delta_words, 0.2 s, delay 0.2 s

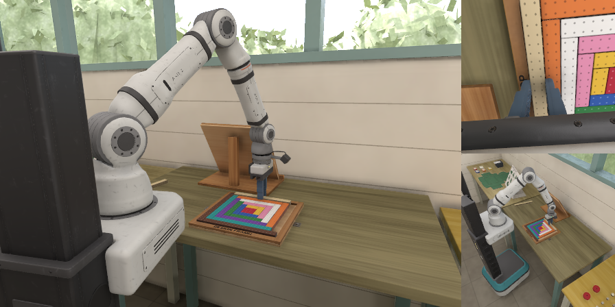R 104 406 1030, 0 100 0, -43 0 -90, 19. Base. Camera 440, 0 24 97, 100 2 0

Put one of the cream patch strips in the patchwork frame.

R up 1 open 15 B500500500
